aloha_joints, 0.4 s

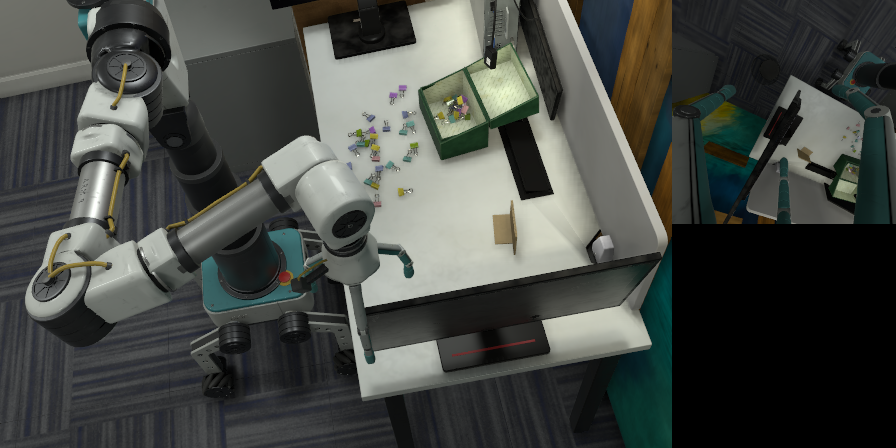R joints 72 103 -58 121 101 -100 -68, 330 -563 439, 0 0 -100, 3 100 0, 161, tips 0 -87 200, 75 43 200, -75 43 200. Torso joints 492. Camera 381 -1094 1525, -6 53 -84, 98 -12 -15
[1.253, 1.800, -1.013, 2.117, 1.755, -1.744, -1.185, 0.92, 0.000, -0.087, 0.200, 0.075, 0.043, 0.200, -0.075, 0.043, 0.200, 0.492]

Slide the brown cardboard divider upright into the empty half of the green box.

[1.240, 1.566, -0.941, 2.135, 1.728, -1.827, -0.681, 0.74, 0.000, -0.069, 0.200, 0.061, 0.035, 0.200, -0.061, 0.035, 0.200, 0.492]
